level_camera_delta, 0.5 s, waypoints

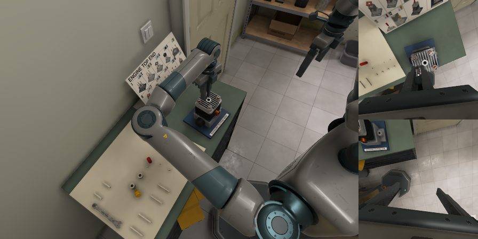R 525 661 648, 0 100 0, 79 0 62, 128. L 73 750 580, 0 100 -1, 75 0 66, 17. Base. Camera 988, -6 86 52, 100 6 0

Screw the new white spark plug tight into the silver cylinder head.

R500500500500500500500 L520522522501488501483 B500500500
